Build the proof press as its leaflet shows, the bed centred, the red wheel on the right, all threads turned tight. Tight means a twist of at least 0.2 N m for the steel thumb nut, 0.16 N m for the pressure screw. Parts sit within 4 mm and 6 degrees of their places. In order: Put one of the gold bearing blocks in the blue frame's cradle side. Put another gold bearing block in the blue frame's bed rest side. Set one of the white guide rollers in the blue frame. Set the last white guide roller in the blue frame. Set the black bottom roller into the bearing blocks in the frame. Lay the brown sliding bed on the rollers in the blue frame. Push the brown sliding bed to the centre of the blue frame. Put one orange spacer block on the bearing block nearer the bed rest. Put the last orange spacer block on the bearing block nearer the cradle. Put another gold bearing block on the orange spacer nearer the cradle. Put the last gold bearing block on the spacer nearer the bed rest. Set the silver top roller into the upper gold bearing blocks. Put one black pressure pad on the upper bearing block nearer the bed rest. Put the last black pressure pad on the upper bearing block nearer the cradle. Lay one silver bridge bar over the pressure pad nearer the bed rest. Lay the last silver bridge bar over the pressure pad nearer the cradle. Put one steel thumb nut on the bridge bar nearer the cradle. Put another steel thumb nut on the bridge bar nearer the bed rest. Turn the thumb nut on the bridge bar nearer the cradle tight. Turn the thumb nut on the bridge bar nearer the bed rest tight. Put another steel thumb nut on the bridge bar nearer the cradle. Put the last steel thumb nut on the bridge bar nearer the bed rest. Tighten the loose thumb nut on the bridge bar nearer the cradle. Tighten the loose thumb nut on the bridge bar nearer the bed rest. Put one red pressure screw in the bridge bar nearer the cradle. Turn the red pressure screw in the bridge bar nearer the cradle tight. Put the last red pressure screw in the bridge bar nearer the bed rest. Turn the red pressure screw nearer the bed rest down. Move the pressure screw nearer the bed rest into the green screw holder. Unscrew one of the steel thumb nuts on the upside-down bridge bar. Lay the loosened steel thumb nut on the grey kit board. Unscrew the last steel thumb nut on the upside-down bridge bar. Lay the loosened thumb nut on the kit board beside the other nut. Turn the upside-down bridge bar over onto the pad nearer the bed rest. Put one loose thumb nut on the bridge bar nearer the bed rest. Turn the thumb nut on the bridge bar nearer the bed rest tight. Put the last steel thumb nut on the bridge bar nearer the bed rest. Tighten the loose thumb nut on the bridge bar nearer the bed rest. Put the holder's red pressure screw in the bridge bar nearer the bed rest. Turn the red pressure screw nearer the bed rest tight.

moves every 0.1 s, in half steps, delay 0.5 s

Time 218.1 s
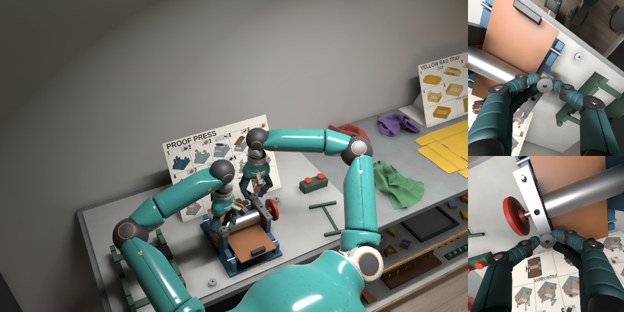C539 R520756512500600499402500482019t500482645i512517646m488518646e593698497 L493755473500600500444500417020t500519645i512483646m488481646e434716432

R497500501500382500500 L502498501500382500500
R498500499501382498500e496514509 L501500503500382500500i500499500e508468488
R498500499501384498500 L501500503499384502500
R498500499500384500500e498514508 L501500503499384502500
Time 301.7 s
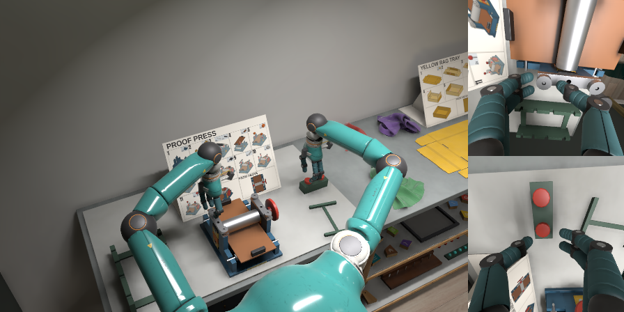C539 R574772557500600500545500411042t500470646i512529647m488529647e624718502 L483754493500600500560500420036t500525645i512473647m488472646e439712435

L499500502500436500500t500496500i500507500m500512500
L499498502500484500500t500501500i500500499m500505500
L500500500500538500500t500494498i500506498m500503499
L501502498500578500500t500482493i500513495m500510495e498508504
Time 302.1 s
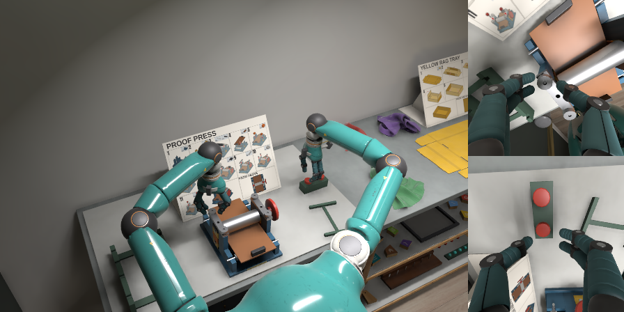C539 R574772557500600500545500411042t500470646i512529647m488529647e624718502 L483754493500600500600500494031t500524645i512476647m488475647e440708434

L501502498500594500500t500477490i500518494m500514494
L501500498500592500500i500519493
L498504499500558500500t500484493
L500506500i500515494
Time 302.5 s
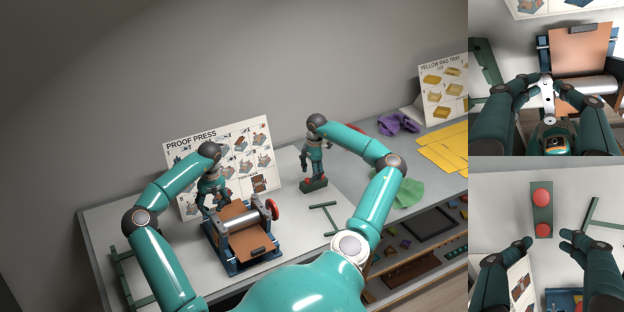C539 R574772557500600500545500411042t500470646i512529647m488529647e624718502 L483754493500600500596500527019t500520646i512483647m488484647e441706433

L502506501500504500500t500487494i500516494m500511495
Lt500486493i500516493
L502506501500506500500
L502506501500530500500t500487494i500516494
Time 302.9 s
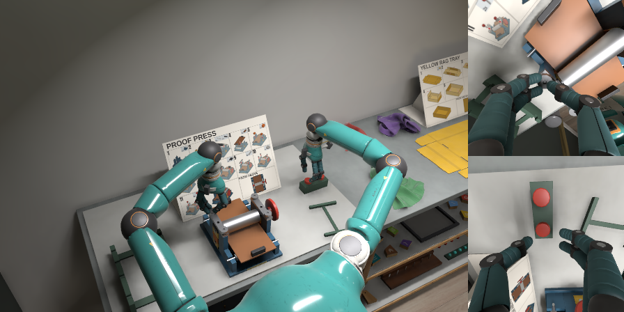C539 R574772557500600500545500411042t500470646i512529647m488529647e624718502 L483753493500600500592500461006t500510643i512485646m488488645e440709434

L500506500499552502500t500488494i500515494m500510495
L501506503499540502500
L503508504500516500500
hold
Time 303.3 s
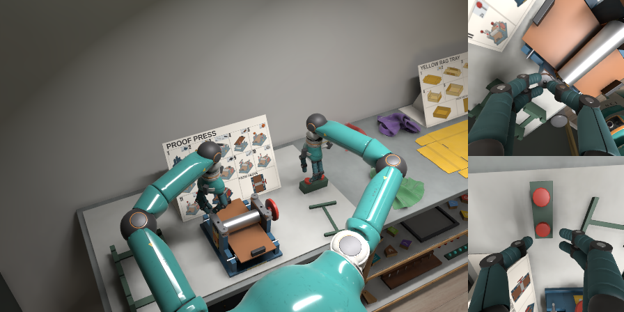C539 R574772557500600500545500411042t500470646i512529647m488529647e624718502 L483753493500600500592500460006t500510643i512485646m488488645e440709434

hold
L504508502500528500500
L504508502500554500500
L504508502498562499500
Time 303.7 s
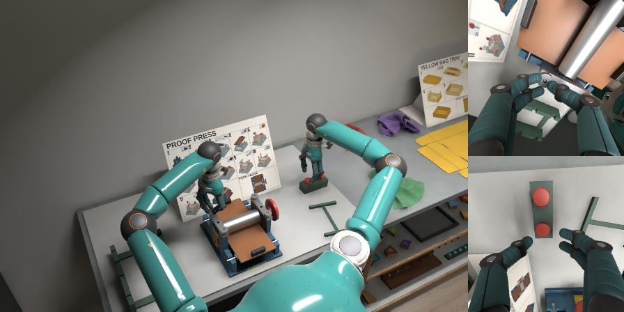C539 R574772557500600500545500411042t500470646i512529647m488529647e624718502 L482753492499600500578500438005t500510643i512485646m488490645e440710434

L505508503498560499500e504506506
L506508501498538499500
Lm500500501
hold
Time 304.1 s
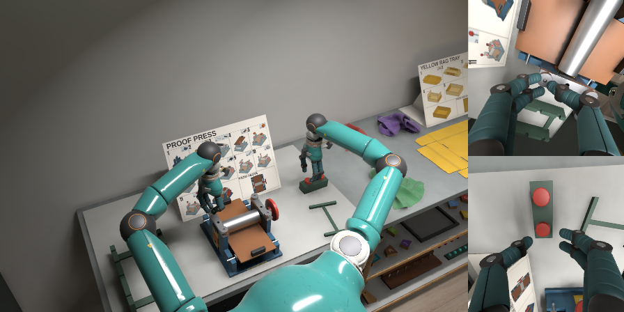C539 R574772557500600500545500411042t500470646i512529647m488529647e624718502 L482753492499600501569501427004t500510643i512485646m488492644e439710434

hold
L500508500500540500500t500490495i500515495
L500508500500580500500t500491496m500499500
L498508499497592501500i500513495
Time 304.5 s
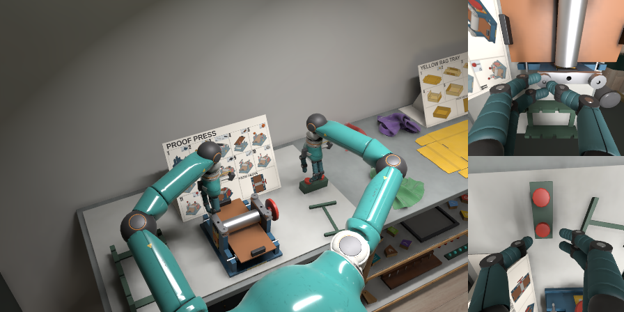C539 R574772557500600500545500411042t500470646i512529647m488529647e624718502 L482753493500600500541500409001t500509642i512484646m488498641e439711434

L494508499499586502500t500492496
L490506502500554500500t500494498i500509497m500498501
Lt500495498i500508497
L491506505t500496498i500504498m500497501
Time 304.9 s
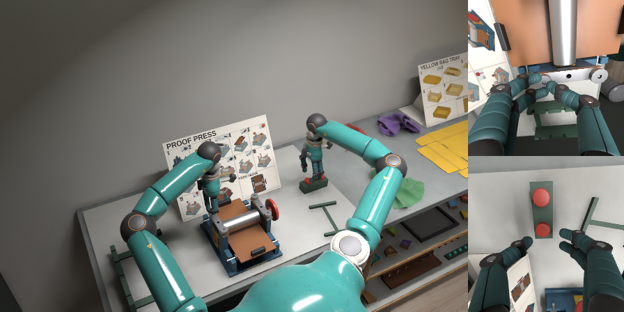C539 R574772557500600500545500411042t500470646i512529647m488529647e624718502 L483753493500600501521501402001t500509642i512485646m488497642e439712435

Lt500497499i500503499m500497502
L491506505501502503500t500498499m500496502
L491506505501516503500t500503501i500498500m500492503
L491506505500526500500t500512502i500490501m500485504
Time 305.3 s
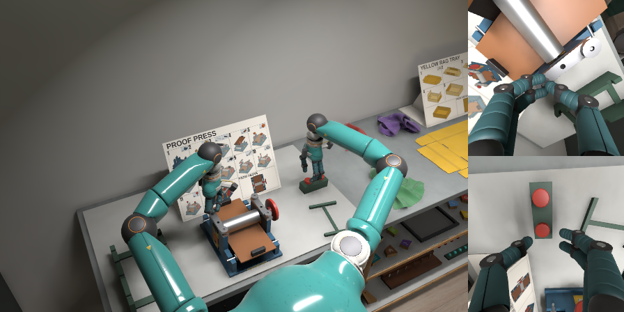C539 R574772557500600500545500411042t500470646i512529647m488529647e624718502 L483753492501600500471500404000t500507642i512491644m488496642e439715436

L491506505500520500500t500518503i500485502m500480504
L491506505500500500500t500518503i500484502m500479505
L496506505499456502500t500510502i500486502m500478505e502488496
L501506503499414502500i500494501m500479505
L501506503500396500500i500499500m500478505
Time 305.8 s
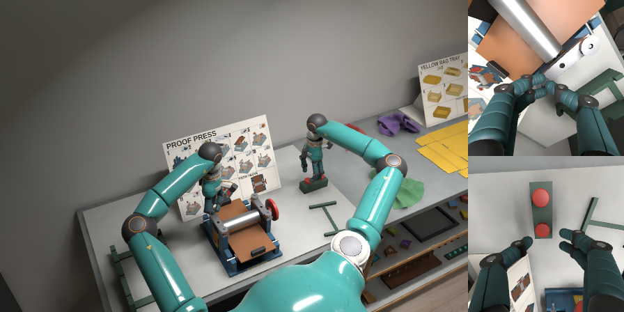C539 R574772557500600500545500411042t500470646i512529647m488529647e624718502 L483753492500600500465500406000t500508642i512491644m488495642e439715436

L498506504500392500500i500501500m500480505
L499502502500394500500t500499500m500497501
L502498501500396500500i500501500m500507499
L502500501500396500500m500509499
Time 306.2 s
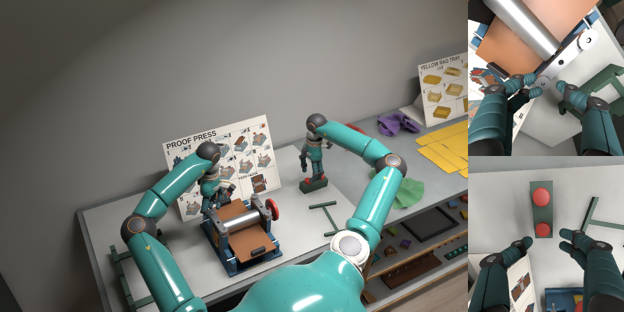C539 R574772557500600500545500411042t500470646i512529647m488529647e624718502 L482753492500600500469500405028t500526645i512476646m488486643e439714435

L502500501500394500500m500507499e505478494
L501502503500394500500
L501502503500396500500t500495500i500504500m500504500
L499502502500396500500t500488500i500512500m500512500
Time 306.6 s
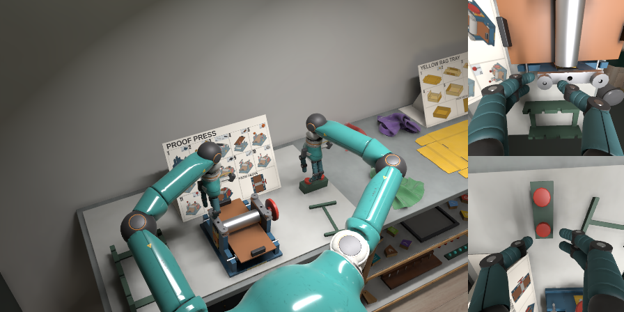C539 R574772557500600500545500411042t500470646i512529647m488529647e624718502 L482754493500600500546500411040t500527646i512474647m488465648e439712435

L499500502500402500500t500488500m500512500
L499500502500440500500t500496499i500503499m500504499
L499500502500486500500t500489495i500506497m500506497
L500502500500540500500t500479489i500514493m500514493
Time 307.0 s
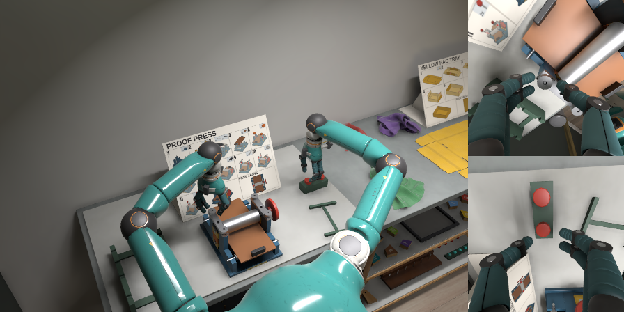C539 R574772557500600500545500411042t500470646i512529647m488529647e624718502 L483754493500600500598500481034t500526646i512475646m488475647e440708433

L499500497500584500500t500474486i500518492m500519492e496510503
L499500497500602500500i500519492m500518492
L499504497500598500500t500481491i500518493m500515494
L500506500500562500500t500481491i500518493m500515494
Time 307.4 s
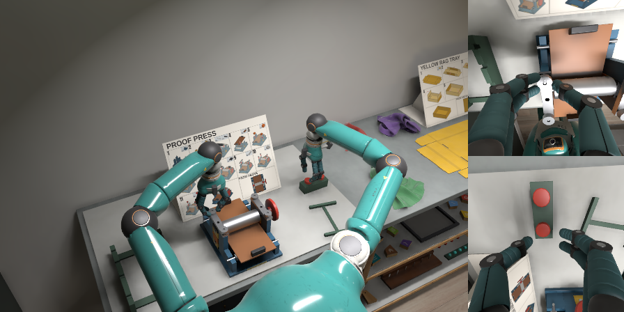C539 R574772557500600500545500411042t500470646i512529647m488529647e624718502 L483754493500600500594500535018t500518647i512483647m488483647e441706433

Lt500481490i500519492m500515493
Lt500480489i500520491
hold
L501506503500508500500t500482490i500519492m500514493
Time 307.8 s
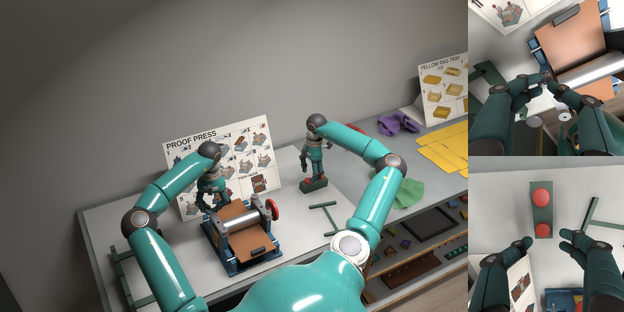C539 R574772557500600500545500411042t500470646i512529647m488529647e624718502 L483753493500600500599500486006t500510642i512485645m488488644e440708433

L501506503500538500500
L501506503500564500500
L501506503500548500500
Lt500483491i500518493m500511494
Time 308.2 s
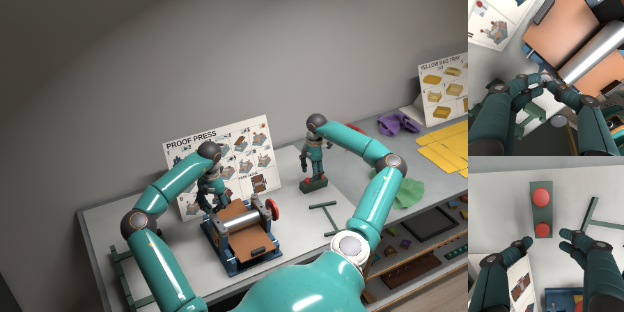C539 R574772557500600500545500411042t500470646i512529647m488529647e624718502 L483753493500600500592500461006t500509642i512484646m488489645e440709434

Lm500510495
Lt500484491m500509495
L505506504500508500500
L505506504500532500500e502500501
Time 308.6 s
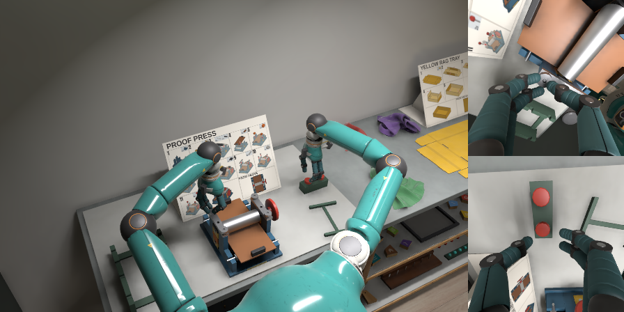C539 R574772557500600500545500411042t500470646i512529647m488529647e624718502 L482753492500600500580500440005t500509642i512484646m488491644e439710434

L505506504500560500500
L505508503500572500500
L504508502498570499500t500484492i500517494m500502499
L503508499498544499500
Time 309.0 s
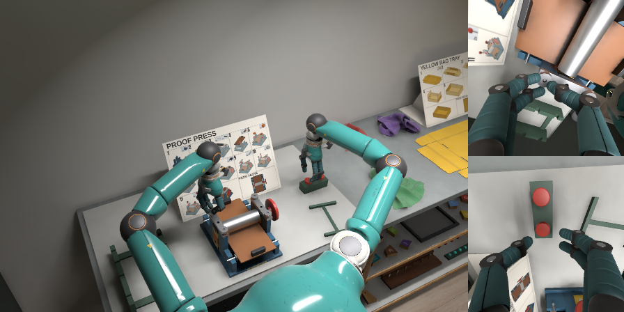C539 R574772557500600500545500411042t500470646i512529647m488529647e624718502 L482753492500600500575500433004t500510642i512484645m488492644e439711434

hold
Lt500487493i500516494
hold
L499506502500506500500t500489494i500515494m500499501
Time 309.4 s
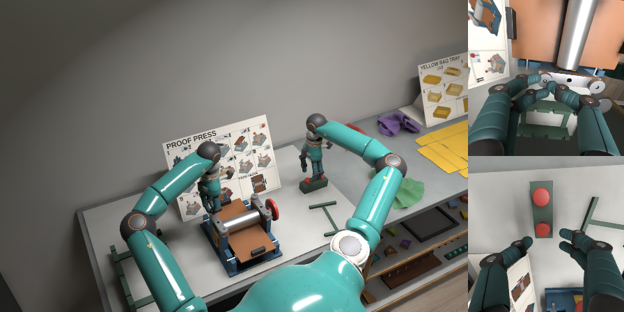C539 R574772557500600500545500411042t500470646i512529647m488529647e624718502 L482753493500600500540501409000t500509642i512484645m488499640e439712435

L497506501500534500500
L497506501500562500500i500514495
L495506502499574502500
L492506503499570502500t500490495
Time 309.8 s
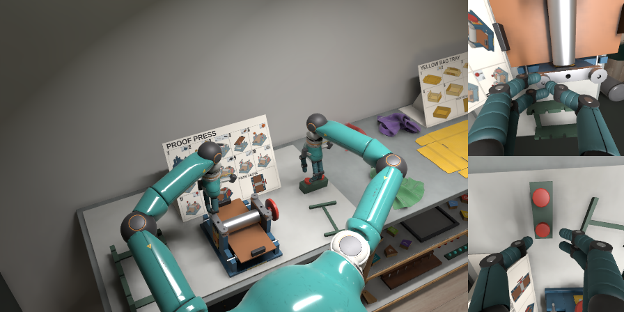C539 R574772557500600500545500411042t500470646i512529647m488529647e624718502 L483753492500600500529500404000t500508642i512484646m488498640e439713435

L490506502500544500500t500491495i500509496m500499500
L492506503t500492496i500508497m500498501
hold
Lt500493497
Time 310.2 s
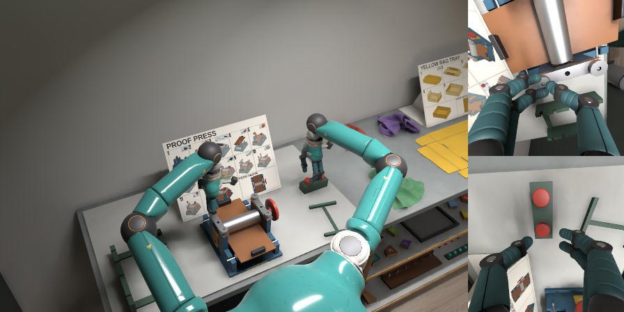C539 R574772557500600500545500411042t500470646i512529647m488529647e624718502 L483753492500600500505500400000t500508642i512486645m488497641e439714435

L492506503499500502500i500508497
L492506503499506502500t500499499i500503498m500494502
L491506505499510502500t500510502i500494500m500486504e501494498
L494506504500508500500t500518504i500488502m500480505e497498496
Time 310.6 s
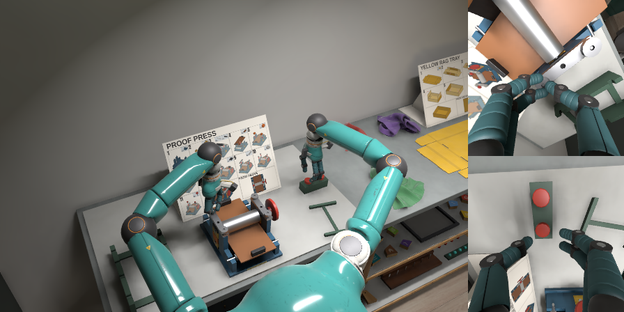C539 R574772557500600500545500411042t500470646i512529647m488529647e624718502 L483753492501600500471500404000t500507642i512488645m488497641e439715436

L495506502500496500500t500519504i500488502m500479505
L499506502500458500500t500512502m500478505
L501504503499420502500m500477506
L501506503499402502500t500501500i500499500m500478505
L500508504500398500500m500479505
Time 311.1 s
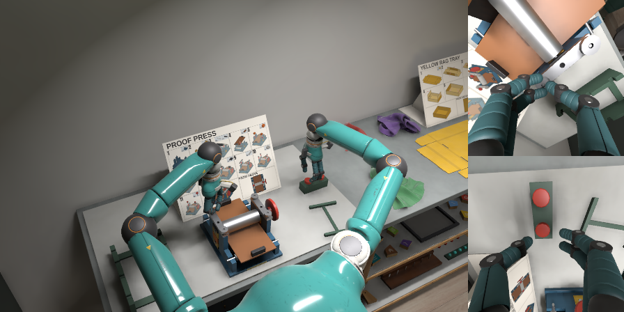C539 R574772557500600500545500411042t500470646i512529647m488529647e624718502 L483753492500600500467500406001t500508642i512487644m488494642e439715436

L501500503500400500500m500499500e504482495
L502498501500400500500m500508499
L502498501500400500500
L502500501500400500500m500506499
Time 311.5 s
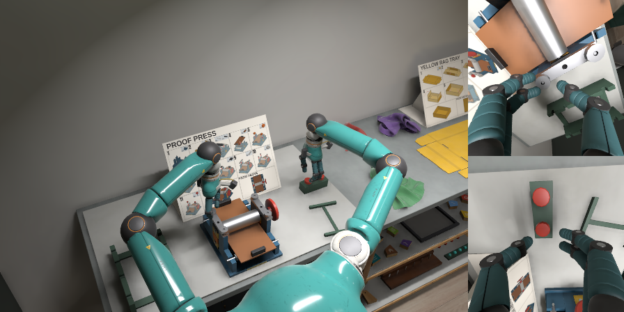C539 R574772557500600500545500411042t500470646i512529647m488529647e624718502 L482753492500600500495500400030t500526645i512475646m488483643e439714435

L501502503500400500500
L499502502500400500500t500496500i500504500m500504500e503482493
L499502502500400500500t500488500i500512500m500512500
L500500500499408502500m500512500
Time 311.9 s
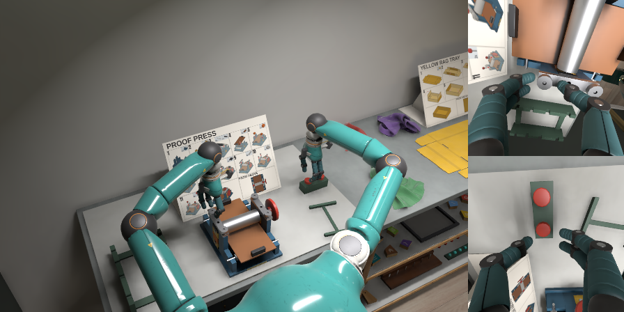C539 R574772557500600500545500411042t500470646i512529647m488529647e624718502 L483754493500600500566500425037t500526645i512475646m488469647e440711435

L502500501500442500500t500498499i500502499m500503499
L499500502500486500500t500490495i500506497m500506497
L500502500500540500500t500480490i500515493m500513493
L501500498500584500500t500478489i500517493m500516493
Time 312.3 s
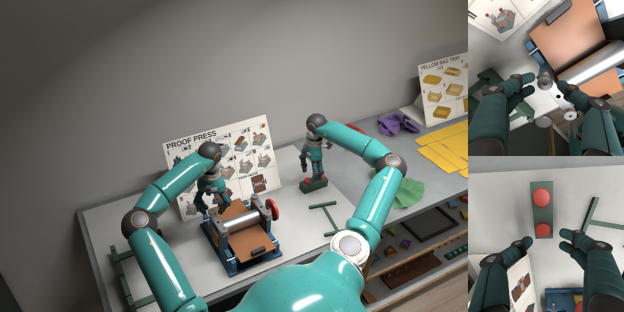C539 R574772557500600500545500411042t500470646i512529647m488529647e624718502 L483754493500600500600500501031t500524645i512477646m488476647e441707433

L499502497500600500500t500486494i500511496m500510496e495512502
L501506498500596500500t500490496i500511497m500509498
L501506498500562500500t500489495i500512496m500509497
Lt500488495
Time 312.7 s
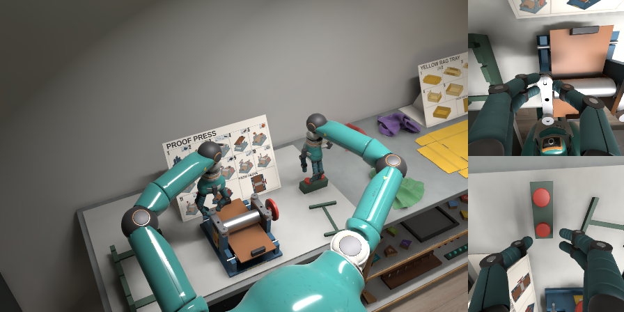C539 R574772557500600500545500411042t500470646i512529647m488529647e624718502 L483754493500600500594500534018t500518645i512483646m488483646e441706433

Li500514495m500508497
Lt500487494m500509496
L504506502500508500500t500486493i500515494
L504506502500530500500
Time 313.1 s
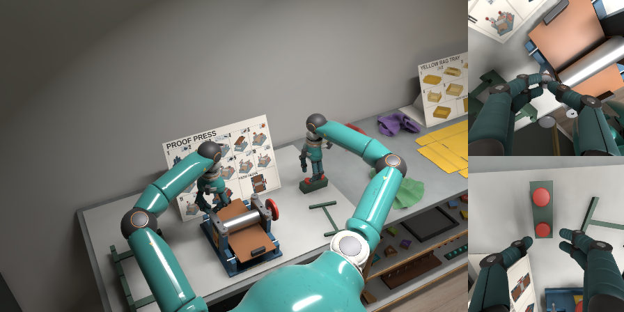C539 R574772557500600500545500411042t500470646i512529647m488529647e624718502 L482753493500600500595500469006t500511642i512485645m488489644e440708434

L502506501498554499500t500485492i500517493m500511495
L501506503498566499500
L503506504500564500500t500484491i500518492m500510495
L505506503501540498500
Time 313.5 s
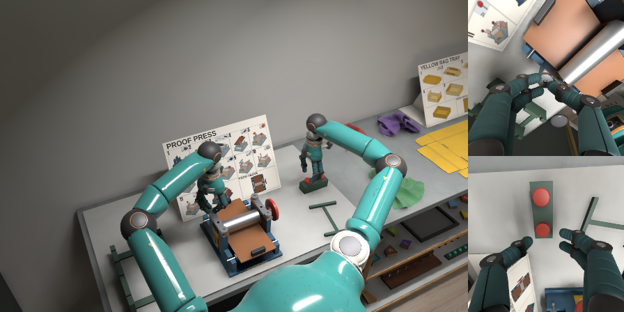C539 R574772557500600500545500411042t500470646i512529647m488529647e624718502 L482753493500600500592500461006t500510642i512485646m488490644e440709434

L507506503501516498500t500483491i500518493m500508496
L508506502
hold
L507506503498510499500
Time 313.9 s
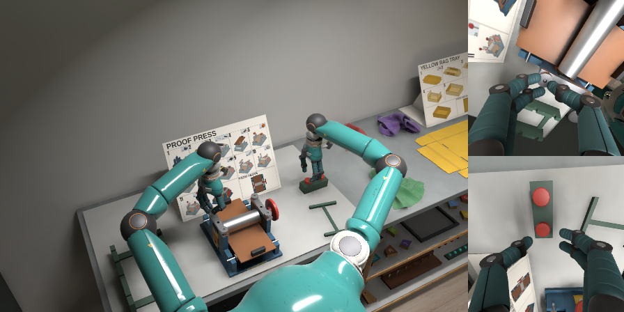C539 R574772557500600500545500411042t500470646i512529647m488529647e624718502 L482753492499600500574500433005t500510642i512484645m488493643e439710434

L507506503498544499500
L506508501498580499500e500510504
L504508500498596499500t500484491m500502499e500508504
L500506500498592499500t500486492i500518493m500500499e499514506
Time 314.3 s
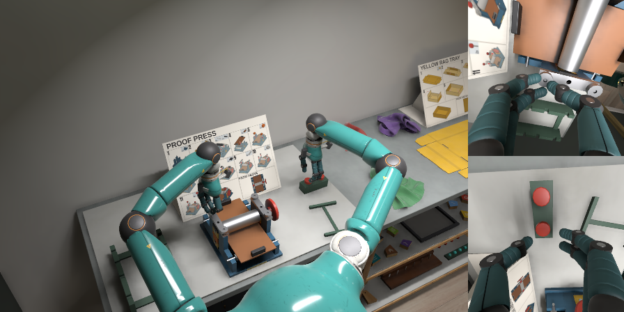C539 R574772557500600500545500411042t500470646i512529647m488529647e624718502 L482753492500600501562501421003t500510642i512485645m488495643e439711434

L497506501500558500500t500487493i500516494m500499500
Lt500489494
Li500512495m500499501
Lt500490495
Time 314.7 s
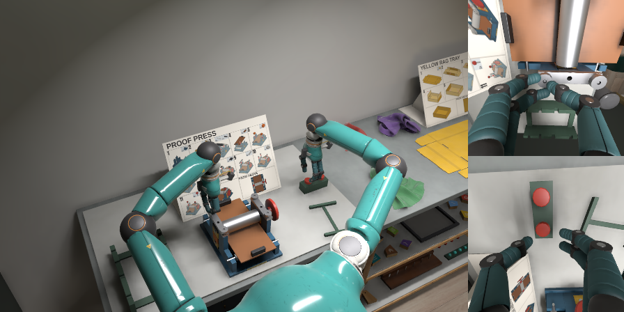C539 R574772557500600500545500411042t500470646i512529647m488529647e624718502 L482753492500600501535501406000t500509642i512484646m488500640e439712435

L492506503499502502500t500491495i500511495
L492506503499516502500t500497498i500505497m500495502
L492506503500526500500t500509502i500495500m500485504
L492504503500520500500t500517504i500488502m500479505
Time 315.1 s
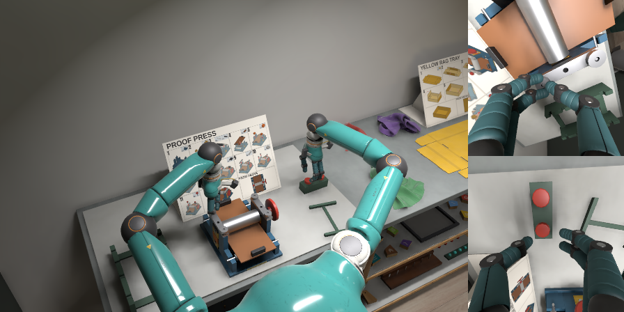C539 R574772557500600500545500411042t500470646i512529647m488529647e624718502 L483753492500600501492501400000t500508641i512488645m488498640e439714435

L493504501499500502500t500519505i500486503m500478506
L499504502500454500500i500489502m500478506
L501506503500410500500t500505501i500496500m500478505
L501506503500390500500i500499500m500478505
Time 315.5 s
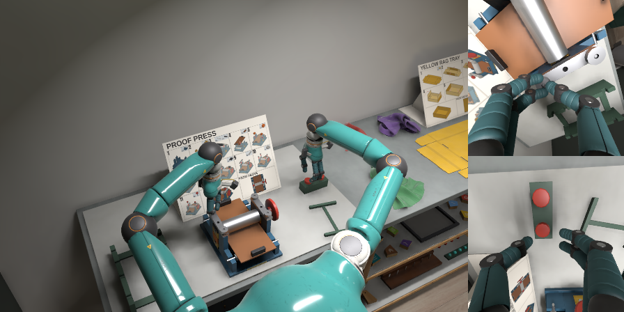C539 R574772557500600500545500411042t500470646i512529647m488529647e624718502 L483753492500600500484500401000t500508641i512488644m488496641e439714435

L498508504499386502500m500478505e504484495
L501502503500386500500m500496501e505478494
L502498501500386500500m500507499
L502500501500386500500m500510499
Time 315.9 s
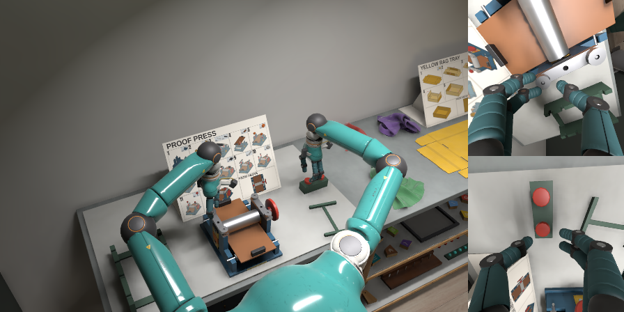C539 R574772557500600500545500411042t500470646i512529647m488529647e624718502 L483753492500600500503500400029t500526646i512475647m488485643e439714435

L501504503500388500500t500495500i500504500m500505499
L498500504500388500500t500488500i500512500m500510500e505480494
L499500502500394500500t500488500i500512500m500513500
L499500502500434500500t500494500i500506500m500513500
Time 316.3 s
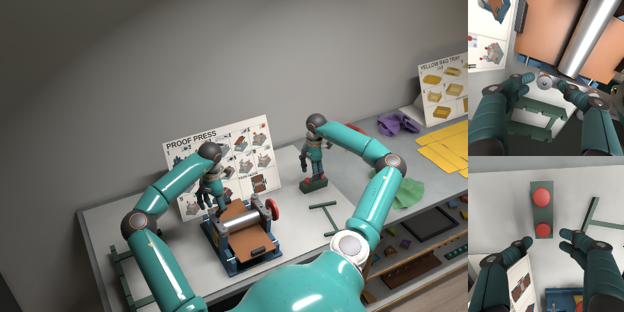C539 R574772557500600500545500411042t500470646i512529647m488529647e624718502 L483754493499600500578500437039t500526646i512474647m488466648e440711434

L500502500500484500500t500501499m500507499
L500502500500540500500t500493497i500505498
L501502498500582500500t500485494i500510496m500508496
L501500498500600500500t500479491i500515494m500511495
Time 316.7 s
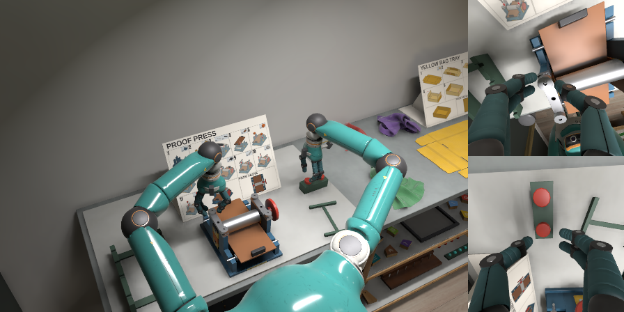C539 R574772557500600500545500411042t500470646i512529647m488529647e624718502 L483754493500600500599500517024t500520646i512481647m488476647e441707433

L500500500500596500500t500479491i500518493m500513495e496512503
L500502500500560500500t500480491i500521491
L500506500t500488495i500514495
Lt500487494i500515494m500511495
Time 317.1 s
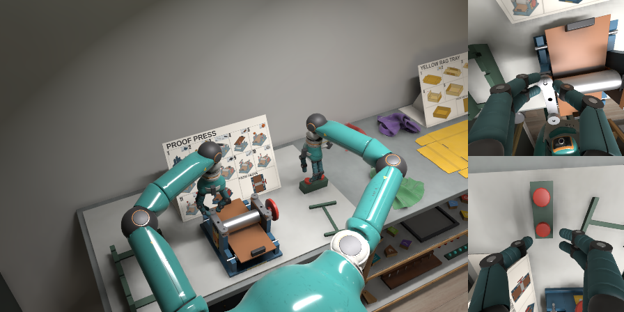C539 R574772557500600500545500411042t500470646i512529647m488529647e624717502 L483754493500600500599500514017t500518646i512483647m488484647e441706433

Li500516494
hold
L502504501t500493497i500510496m500506497
L502502501t500506501i500499499m500495500
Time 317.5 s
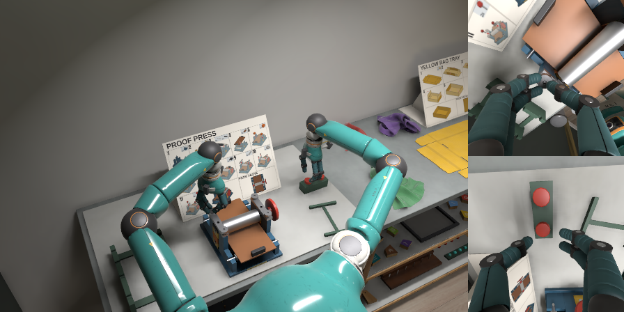C539 R574772557500600500545500411042t500470646i512529647m488529647e624718502 L483753493500600500592500460006t500509643i512485646m488488646e440709434

Lt500516503i500491500m500488501
L502500501t500518503i500489501m500486502
Lt500519503i500490501m500490501
L500500500500500500500t500507500i500496500
Lt500501500i500499500m500499500
L499500502500492500500t500498500
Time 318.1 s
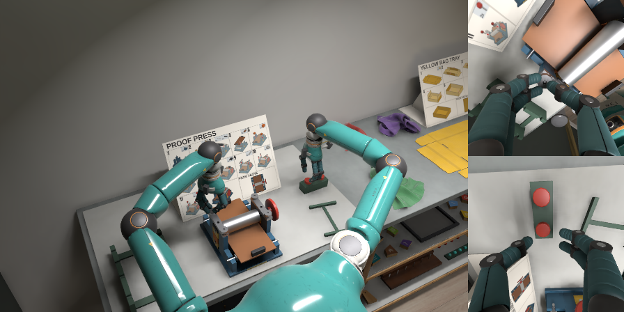C539 R574772557500600500545500411042t500470646i512529647m488529647e624718502 L483753493500600500592500460008t500510643i512484646m488487645e440709434

L499502502500456500500
L498504504500416500500
L498506504500398500500
L499506502500396500500e505482494
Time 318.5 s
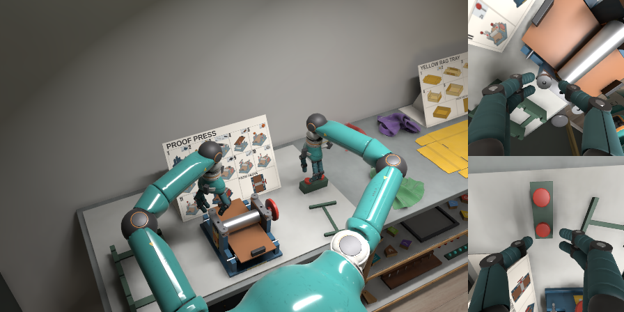C539 R574772557500600500545500411042t500470646i512529647m488529647e624718502 L483753493500600500591500459036t500528645i512475647m488475647e440709434

L499506502500396500500
L499504502500402500500
L499502502500440500500
L500500500500478500500
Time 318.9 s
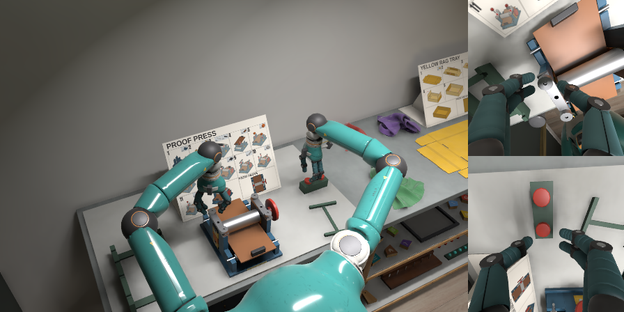C539 R574772557500600500545500411042t500470646i512529647m488529647e624718502 L483754494500600500600500501035t500527646i512475647m488475647e440708434

hold
hold
L501502498
L501504498t500496500i500504500m500505500
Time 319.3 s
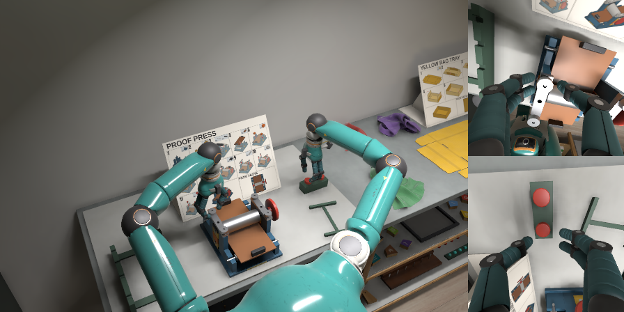C539 R574772557500600500545500411042t500470646i512529647m488529647e624718502 L483755494500600500574500568035t500526646i512475647m488475647e441705433

L501504498t500488500i500512500m500512500
Lt500488500i500512500m500512500
Lt500496499i500503499m500504499
Lt500488495i500508497m500510496
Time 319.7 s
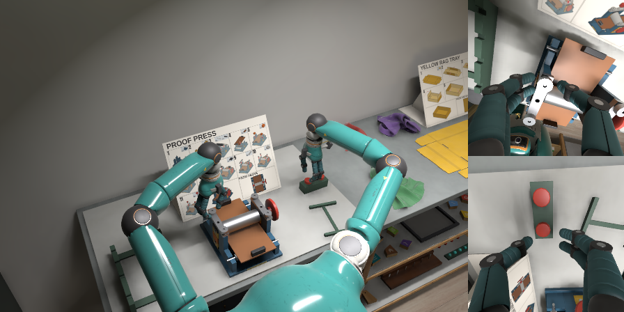C539 R574772557500600500545500411042t500470646i512529647m488529647e624718502 L483755494500600500571500571035t500526646i512475647m488475647e441704432

Lt500478489i500516493m500518492
Lt500473486i500520491m500523490
L500500500500500500500t500474486m500523489
Lt500472485i500520491m500525488
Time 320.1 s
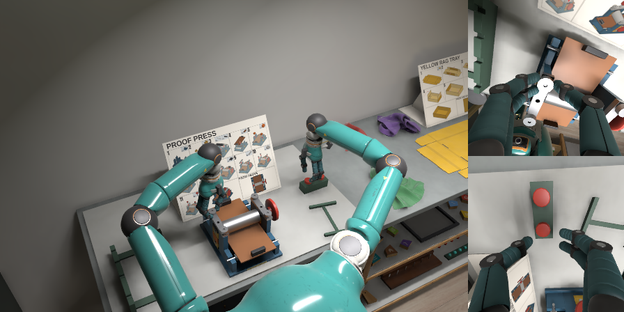C539 R574772557500600500545500411042t500470646i512529647m488529647e624718502 L483755493500600500571500571019t500519646i512483647m488482648e441705432

Lt500473486m500525489
L502498501500506500500
L502498501501538498500
L503498499501564498500
L502498496501548498500
